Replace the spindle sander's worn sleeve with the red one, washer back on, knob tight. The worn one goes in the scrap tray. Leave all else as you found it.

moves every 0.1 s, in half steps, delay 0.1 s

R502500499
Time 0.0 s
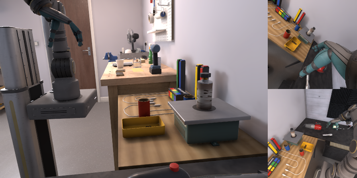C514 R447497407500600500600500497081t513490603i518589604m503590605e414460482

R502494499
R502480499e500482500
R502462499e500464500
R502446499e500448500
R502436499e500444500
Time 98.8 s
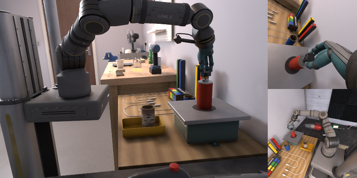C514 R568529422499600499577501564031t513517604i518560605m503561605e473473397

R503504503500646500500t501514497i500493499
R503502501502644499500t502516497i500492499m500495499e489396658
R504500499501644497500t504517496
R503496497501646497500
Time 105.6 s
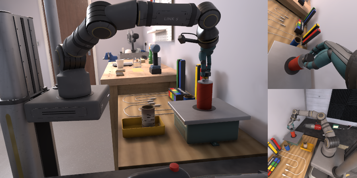C514 R568529422500600501546499589036t514515605i517563605m503564605e480482397

R503500503499590503500t500515497i500494499m500498499
R502500506500624500500m500498499
R502502506500642500500t501517496i500492498m500495499
R502504506500648500500m500495499
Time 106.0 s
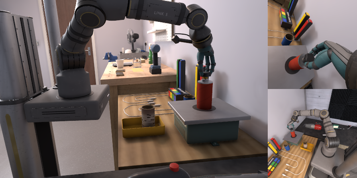C514 R568530422499600499587502550031t512517604i518560605m504562604e471468401

R503504503500646500500i500492499
R504500501501646497500t505517496
R506496498501644496500t506516497
R506494498500646494500t507516497e531494603
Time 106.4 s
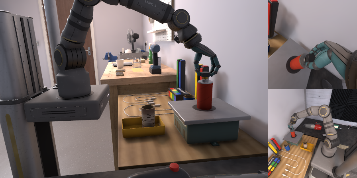C514 R568530423497600501596503472030t511519604i518560605m503562604e471454426

R506496498498648494500t506515497i499491498m500494499
R506496498496650495500
R505496496495650498500
R504498499496640499500t503509499i500494499m500497500
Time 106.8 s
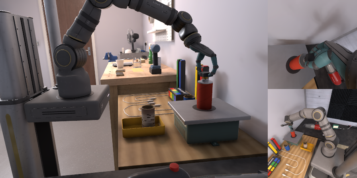C514 R569530422499600502545502411030t513519604i518561605m503562605e481458436

R502498499497614499500t500502500i500499500m501500500
R500498500497574499500t499500500i500501500m500501500
R500498500497522499500t500499500i500501500m500501500
R500498500499472498500t500498500i500502500m500501500
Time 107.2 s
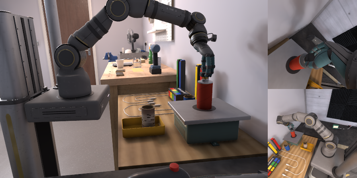C514 R569530422499600501498501400033t512518604i518563606m503564605e490468440

R500498500499420498500t500497500i500502500m500502500
R498498501500384500500t500493500i500506500m500506500
R496498501500362500500i500505500e411428456
R495498504500356500500m500502500
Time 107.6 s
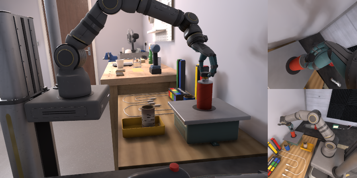C514 R569530422499600501550501413043t512513604i518567606m503569605e480458437

R494500502502356499500
R496500501502358499500
R497500499501362497500
R501498496501364497500e479542359
